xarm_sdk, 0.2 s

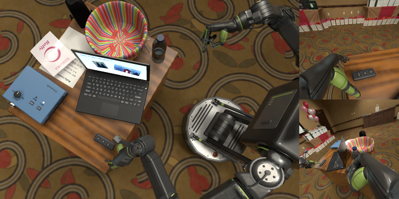R 435 -69 254, -7 81 -58, 100 9 0, 0, tips 21 45 80, 17 48 124, 6 43 74, -10 40 67, -22 38 60. L 524 482 77, 55 1 -84, 17 -98 9, 96, tips 15 12 123, 23 -106 124, 6 -106 125, -10 -40 67, -21 -39 60. Camera 436 320 970, 9 -14 -99, -83 -56 0
right.set_servo_cartesian([434.6, -69.0, 254.5, -180.0, -54.5, 94.9])
right.set_gripper_position(0)
right.move_thumb(20.7, 44.7, 80.3)
right.move_index(17.2, 47.7, 124.5)
right.move_middle(6.1, 43.4, 74.4)
right.move_ring(-9.6, 39.9, 66.6)
right.move_little(-22.2, 38.5, 59.7)
left.set_servo_cartesian([524.3, 481.6, 77.4, 173.6, -32.6, 13.1])
left.set_gripper_position(850)
left.move_thumb(15.1, 12.3, 123.0)
left.move_index(23.3, -105.5, 124.3)
left.move_middle(5.9, -106.1, 125.3)
left.move_ring(-10.0, -40.2, 66.5)
left.move_little(-21.0, -38.7, 60.0)

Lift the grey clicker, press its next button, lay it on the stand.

right.set_servo_cartesian([434.6, -68.8, 254.6, -180.1, -54.6, 95.0])
right.move_thumb(20.6, 44.6, 80.2)
right.move_index(16.8, 48.3, 124.7)
right.move_middle(6.0, 43.1, 74.8)
right.move_ring(-9.7, 39.9, 66.4)
right.move_little(-22.0, 38.3, 60.4)
left.set_servo_cartesian([539.5, 470.8, 71.2, 177.5, -32.1, 7.3])
left.move_thumb(15.0, 12.0, 123.1)
left.move_index(22.6, -105.6, 124.3)
left.move_middle(5.5, -106.2, 125.3)
left.move_ring(-10.1, -40.4, 66.3)
left.move_little(-20.7, -38.6, 60.0)
